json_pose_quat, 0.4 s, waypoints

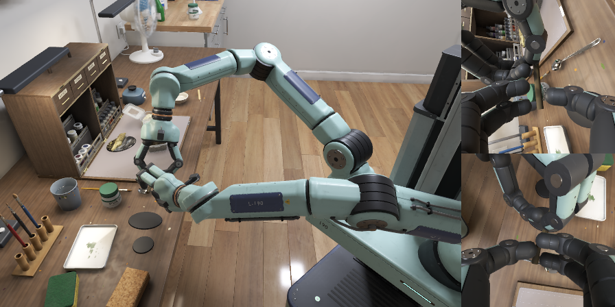R 566 -552 99, 39 26 -88, 79 -58 17, 0, tips 0 -13 159, 15 6 159, -15 13 160. L 602 -526 97, 7 -90 -43, -23 40 -89, 18, tips 0 21 159, 15 -20 160, -15 -20 160. Camera 893 182 775, -52 -61 -60, -76 65 0
{"right": {"position": [0.566, -0.552, 0.099], "rotation": [0.026, -0.856, -0.456, -0.241], "gripper": 0.000, "thumb": [0.000, -0.013, 0.159], "index": [0.015, 0.006, 0.159], "middle": [-0.015, 0.013, 0.160]}, "left": {"position": [0.602, -0.526, 0.097], "rotation": [0.034, 0.115, -0.837, 0.534], "gripper": 0.018, "thumb": [0.000, 0.021, 0.159], "index": [0.015, -0.020, 0.160], "middle": [-0.015, -0.020, 0.160]}}

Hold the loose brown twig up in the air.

{"right": {"thumb": [0.000, -0.011, 0.158], "middle": [-0.015, 0.008, 0.158]}, "left": {"position": [0.602, -0.526, 0.096], "gripper": 0.010, "thumb": [0.000, 0.016, 0.157], "index": [0.015, -0.015, 0.159], "middle": [-0.015, -0.015, 0.159]}}
